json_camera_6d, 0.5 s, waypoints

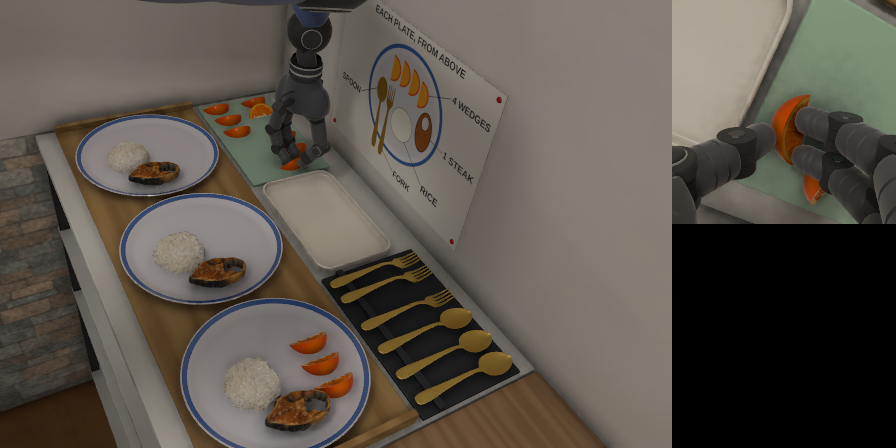R -77 -135 1259, -12 74 66, -79 -47 39, 12, tips 0 -17 176, 15 17 178, -15 17 178. Base. Camera 771, 12 -74 -66
{"arm": {"position": [-0.077, -0.135, 1.259], "rotation": [-0.598, 0.476, -0.645, -0.792, -0.473, 0.385], "gripper": 0.012, "thumb": [0.000, -0.017, 0.176], "index": [0.015, 0.017, 0.178], "middle": [-0.015, 0.017, 0.178]}, "base": [0.000, 0.000, 0.000]}

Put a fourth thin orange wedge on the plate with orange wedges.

{"arm": {"position": [-0.122, -0.124, 1.240], "rotation": [0.113, 0.663, -0.740, -0.986, -0.015, -0.164], "gripper": 0.009, "thumb": [0.000, -0.015, 0.175], "index": [0.015, 0.017, 0.177], "middle": [-0.015, 0.016, 0.177]}, "base": [0.000, 0.000, 0.000]}
